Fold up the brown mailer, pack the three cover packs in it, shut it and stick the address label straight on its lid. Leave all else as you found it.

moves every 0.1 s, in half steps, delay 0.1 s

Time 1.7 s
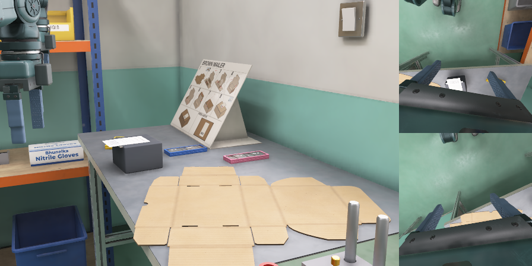C513 R425546434500600500490500599110e398500364 L393532534500600500488500599110e332489573

hold
B503500499
B510501498
B521502497
B532503495
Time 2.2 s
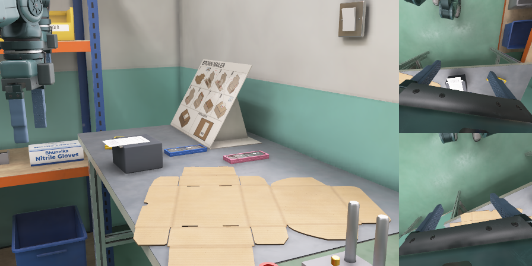C513 R427546434501600500490500600110e400500364 L396532534500600500489500599110e334489574

B542504493
B550505491
B557506490
B562506489
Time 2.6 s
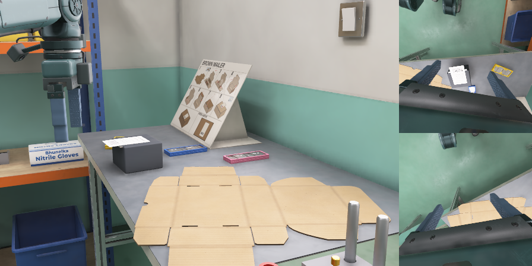C513 R446546435501600500492500600110e415500365 L417532536500600500491500600110e353489576

B566506488
B568506488
B569506488
B567506488
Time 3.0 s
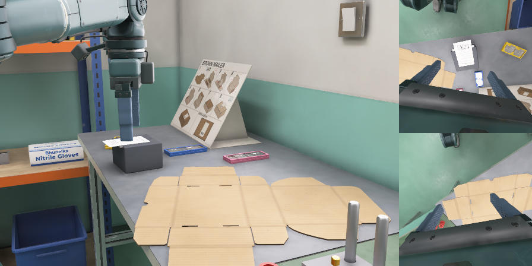C513 R474546436500600500496500600110e439500367 L448532537500600500494500600110e385489580

B563506489
B558506490
B553505491
B545504492
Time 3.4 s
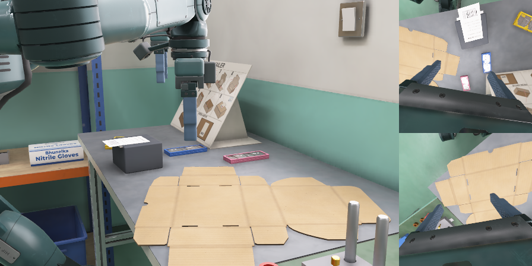C513 R500546435500600500499500600110e464500368 L477532538500600500498500600110e416489583

B536503494
B526503495
B515502497
hold
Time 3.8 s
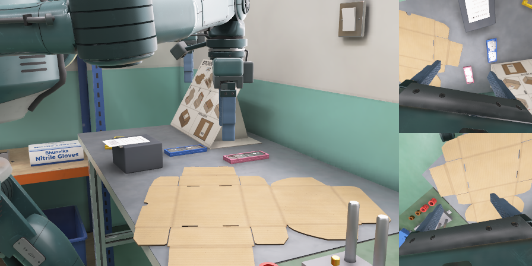C513 R514546435500600500501500600110e478500368 L493532538500600500500500600110e435489584

hold
hold
hold
hold
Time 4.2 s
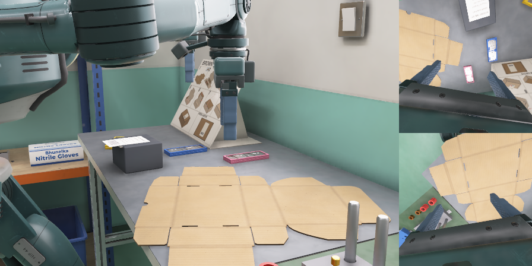C513 R514546435500600500501500600110e479500368 L493532538500600500500500600110e437489584

hold
R478500536521518512500 L502506497
R457500570541536525500 L506514494
R448492581546544532500 L507518492
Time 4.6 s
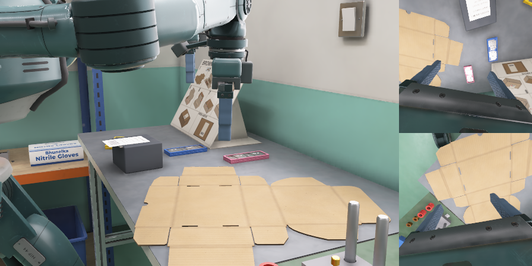C513 R511546440495599510510490599110e479501368 L494533537500600500500500600110e437489584

R452482578544546536500 L506518494
R456472574539546540500 L506516494
R463466566536546543500 L506516494
R469460560535548544500 L506516494
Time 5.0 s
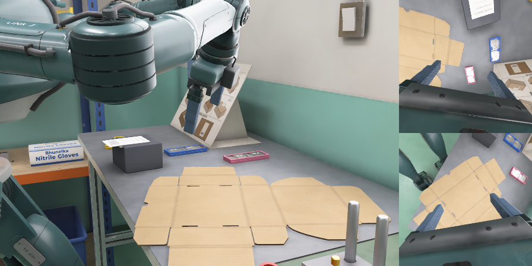C513 R501542456479587544547469583110e478509367 L495537536500600500499500600110e438490583

R475456557532548545500 L506516494
R483452552528546548500 L506514494
R490450547526544551500 L505514496
R497448539525544553500 L503514495
